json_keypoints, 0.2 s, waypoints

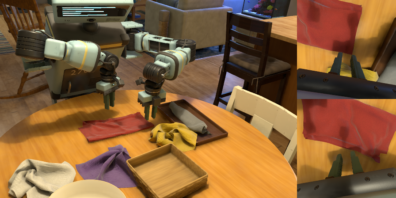R 391 -13 75, 4 0 -100, 43 -90 2, 23. L 530 117 59, -5 0 -100, 0 100 0, 23. Base. Camera 1450 -469 717, -75 47 -47, 51 86 5
{"right": {"points": [386.7, -13.3, 195.1, 382.1, 5.9, 74.8, 400.6, -32.7, 75.6]}, "left": {"points": [536.1, 117.2, 179.2, 529.7, 138.3, 59.3, 529.6, 95.4, 59.4]}, "base": [0.0, 0.0, 0.000]}

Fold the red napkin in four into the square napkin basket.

{"right": {"points": [389.7, 18.2, 191.1, 389.5, 39.1, 71.1, 402.2, -1.7, 71.6]}, "left": {"points": [536.0, 117.1, 176.0, 529.7, 138.3, 56.1, 529.6, 95.4, 56.2]}, "base": [0.0, -0.1, 0.000]}
